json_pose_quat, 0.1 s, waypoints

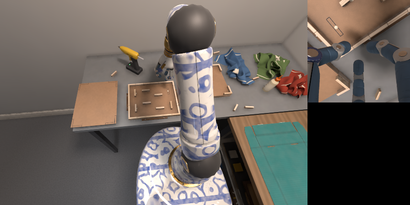R 519 35 89, -4 12 -99, 90 43 2, 29, tips 0 -22 147, 19 11 147, -20 11 147. Base. Head -6 60. Camera 6 145 702, 49 -5 -87, -10 -100 0
{"arm": {"position": [0.519, 0.035, 0.089], "rotation": [0.048, -0.533, -0.844, -0.043], "gripper": 0.029, "thumb": [0.000, -0.022, 0.147], "index": [0.019, 0.011, 0.147], "middle": [-0.020, 0.011, 0.147]}, "base": [0.000, 0.000, 0.000], "head": [-0.099, 1.052]}

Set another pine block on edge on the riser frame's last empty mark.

{"arm": {"position": [0.599, -0.032, 0.105], "rotation": [-0.005, -0.270, -0.962, -0.035], "thumb": [0.000, -0.023, 0.147], "index": [0.018, 0.010, 0.146]}, "base": [0.000, 0.000, 0.001], "head": [-0.106, 1.045]}
